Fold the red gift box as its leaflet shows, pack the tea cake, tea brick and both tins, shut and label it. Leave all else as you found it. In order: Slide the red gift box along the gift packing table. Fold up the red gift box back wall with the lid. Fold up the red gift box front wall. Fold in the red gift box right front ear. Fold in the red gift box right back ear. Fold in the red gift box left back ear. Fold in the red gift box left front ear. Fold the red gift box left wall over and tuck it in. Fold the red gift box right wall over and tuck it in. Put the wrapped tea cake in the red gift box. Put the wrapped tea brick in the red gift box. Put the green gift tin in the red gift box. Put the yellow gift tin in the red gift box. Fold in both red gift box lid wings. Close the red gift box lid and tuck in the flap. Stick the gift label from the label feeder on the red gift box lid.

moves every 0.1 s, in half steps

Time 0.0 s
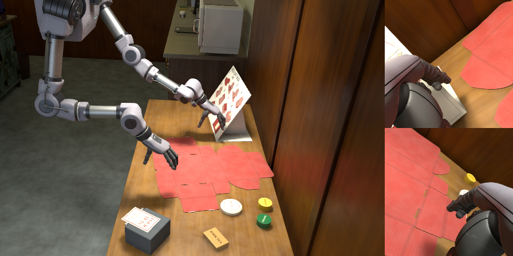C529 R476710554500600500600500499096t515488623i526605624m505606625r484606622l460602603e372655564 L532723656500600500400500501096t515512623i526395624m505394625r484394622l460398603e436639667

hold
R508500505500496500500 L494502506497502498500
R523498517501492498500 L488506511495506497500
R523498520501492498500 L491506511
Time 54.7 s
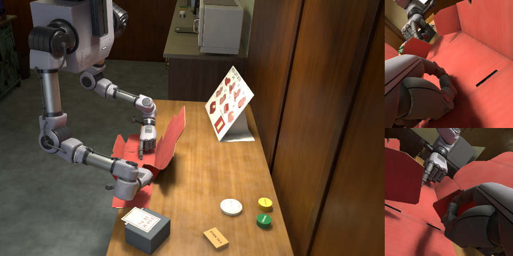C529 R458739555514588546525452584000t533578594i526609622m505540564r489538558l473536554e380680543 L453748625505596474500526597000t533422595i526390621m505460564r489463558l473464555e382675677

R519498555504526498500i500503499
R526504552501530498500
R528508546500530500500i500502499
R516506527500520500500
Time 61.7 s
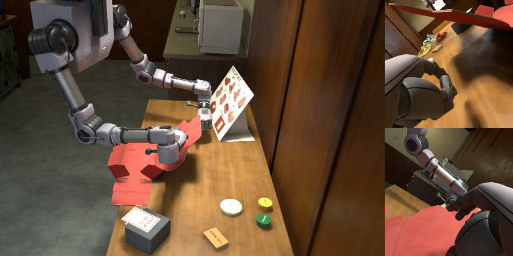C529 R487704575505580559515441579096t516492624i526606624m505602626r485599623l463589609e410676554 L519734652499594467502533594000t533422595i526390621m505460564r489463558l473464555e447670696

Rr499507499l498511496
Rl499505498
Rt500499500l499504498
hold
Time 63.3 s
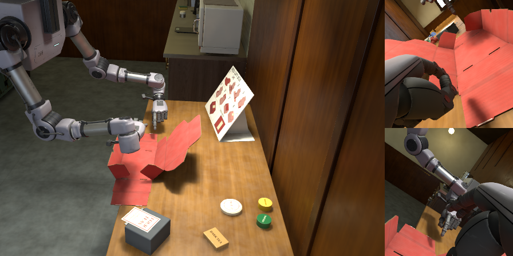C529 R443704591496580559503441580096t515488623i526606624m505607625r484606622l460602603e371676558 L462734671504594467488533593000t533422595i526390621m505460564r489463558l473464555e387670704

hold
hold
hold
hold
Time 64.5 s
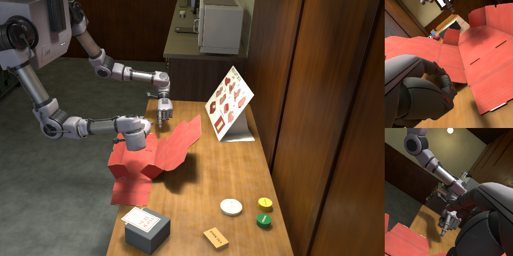C529 R449703594497580560503440580096t515488623i526606624m505607625r484606622l460602603e374676562 L469734675504594467489533594000t533422595i526390621m505460564r489463558l473464555e391670708

hold
hold
hold
hold
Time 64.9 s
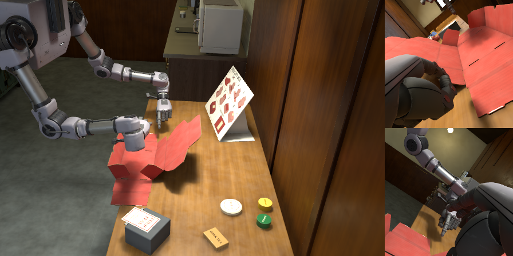C529 R448704594497580559503441580096t515488623i526606624m505607625r484606622l460602603e374676562 L468734674504594467489533594000t533422595i526390621m505460564r489463558l473464555e391670707

hold
R498512506t500501500i500499500m500499500r500499500l500499501 L509508496
R499528516t500504501i500496501m500495500r500496500l501497502 L525518495
R499550528499502502500t500507501i499493501m500492500r501493499l501494503 L548532488498500499500
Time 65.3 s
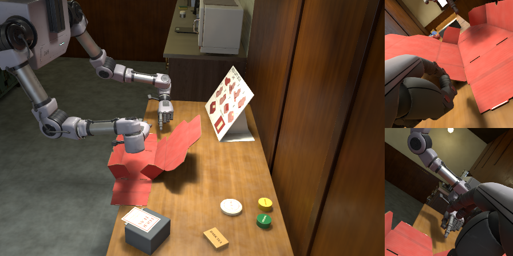C529 R448707595496580559504441580096t515489623i526604625m505605625r484604622l460601604e374676563 L470736673504594467489534594000t533422595i526390621m505460564r489463558l473464555e395670705

R497562534t500510501i499491501m500490500r501491499l502493504 L560538484
R497552524t500511500i499490500m500489500r501490500l502492504 L554530482
R500532507t500511500i499490500m500489500r501490500l502492503 L535518487
R500530500t500510500i499490500m500489500r501489500l502491502 L514512493502500501500
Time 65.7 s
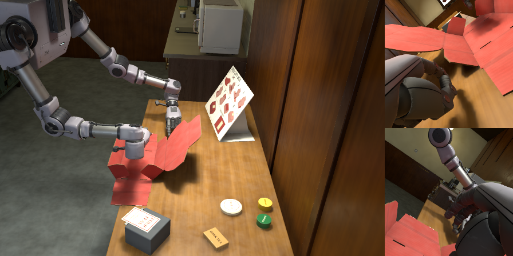C529 R447718600496580559505441581071t515504624i524590626m505590625r485590622l463588609e375676566 L481742670504594466489535593000t533422595i526390621m505460564r489463558l473464555e413664695

R498538499i499490500m500489500r501489500l502493501
R498542499t500506500i500496500m500495500r500495500l501497500
R500544500t500505500i500496500m500496500r500496500l500501499
R500542500t500504500i500497500r500498500l499503498
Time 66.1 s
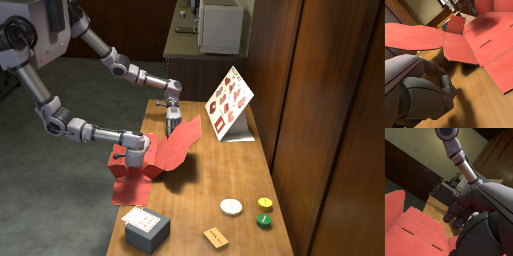C529 R447726600496580559505441580057t515510624i524583626m505582625r486583622l465580611e377675565 L481743670504594466489534593000t533422595i526390621m505460564r489463558l473464555e415663694

R501542498t500509500i500494500m500497500l500501498
R500538500t500501500i500499500m500499500l499507498
R500530500l500500498
R500522500t500497500
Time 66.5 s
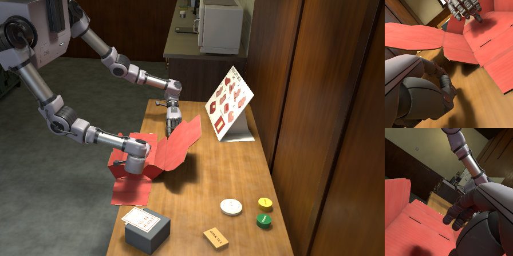C529 R447734600496580559505441580051t515514624i523580626m505580625r486581622l465582610e381673564 L481743670504594466489534593000t533422595i526390621m505460564r489463558l473464555e414663694

R501516498
R501514498
R500514500
R500512500
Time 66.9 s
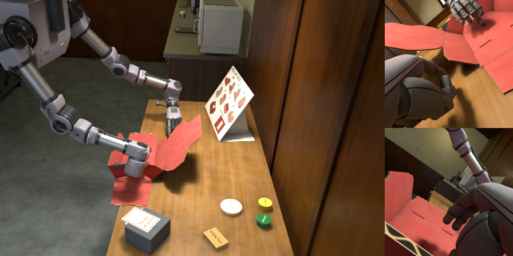C529 R447737600496580559505441581052t515513624i523580626m505580625r486581622l465581609e384672563 L481743670504594466489534593000t533422595i526390621m505460564r489463558l473464555e414663694

R500512500
R500512500
R498512503t498497500
hold
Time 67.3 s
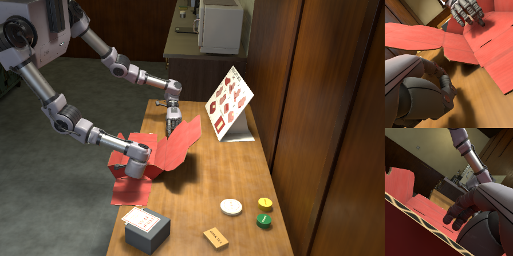C529 R448738599496581558505442581047t517518624i523580626m505580625r486581622l465581609e386671563 L481743670504594466489534593000t533422595i526390621m505460564r489463558l473464555e414662694

Rt497493501
Rt496492501
Rt496491501
Rt495490501
Rt495489501
Rt494488501
Rt494487501 L500498504
Rt493486500
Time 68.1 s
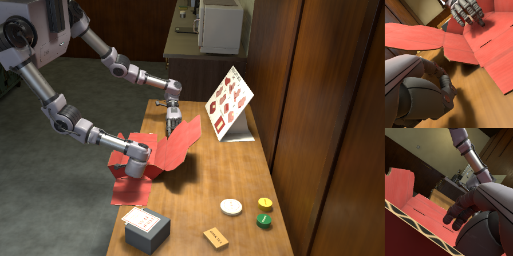C529 R448738599496581558505442581047t517518624i523580626m505580625r486581622l465581609e385671563 L481743670504594466489534593000t533422595i526390621m505460564r489463558l473464555e414663694

Rt493485500
Rt493484500
hold
Rt492483499 L500502493
Rt492482499 L501506477
Rt491482499 L501508461
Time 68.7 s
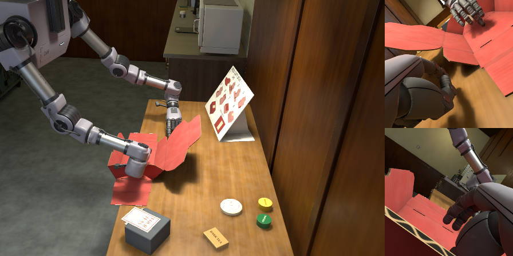C529 R448738599496581558505442581048t517517624i523580626m505580625r486581622l465581609e385671563 L481743668504594466489534593000t533422595i526390621m505460564r489463558l473464555e414663693

Rt491481499 L502508456
L492506469
Rt491480498 L470500483
Rt490479498 L451496499
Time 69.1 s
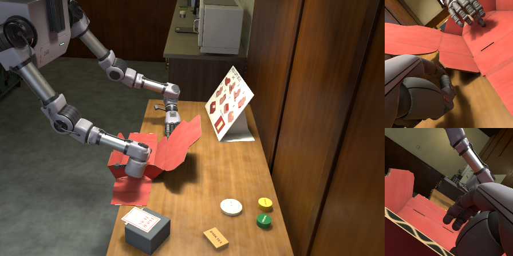C529 R448738599496581558505442581049t517517624i523580626m505580625r486581622l465581609e385671563 L480744661504594466489534593000t533422595i526390621m505460564r489463558l473464555e409667691

Rt490479498 L441492503
Rt490479499 L444484498498496499500
L445474489498494499500i500499500
Rt491480498 L450468478497492501500
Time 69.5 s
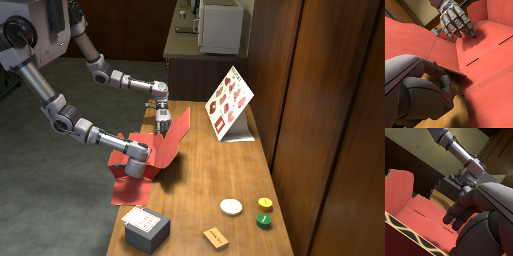C529 R447738599496581558505442581050t516515624i523580626m505580625r486581622l465581609e385671563 L467741660505594466486534593000t533422595i526390622m505460564r489463558l473464555e390675697

Rt491481498 L459468467493492500500
L471472456488490497500
Rt491482498 L485480445483484496500i500498499
Rt491483498 L497490438482480495500
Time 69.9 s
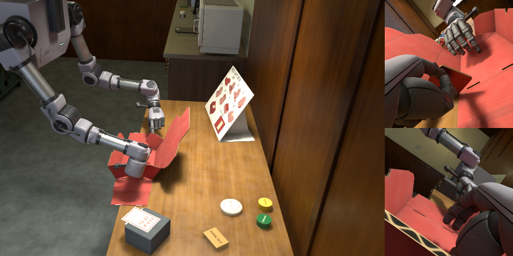C529 R447738599496581558505442581050t515515623i523580626m505580625r486581622l465581609e385671563 L461735650510591460479541589000t533422595i526391622m505460564r489463558l473464555e377678697

Rt491484498 L505500439482480495500
Rt492485499 L512506441486478496500
Rt493486499 L518510443492476497500i500497499
Rt495488499 L519518448498472499500i500498499
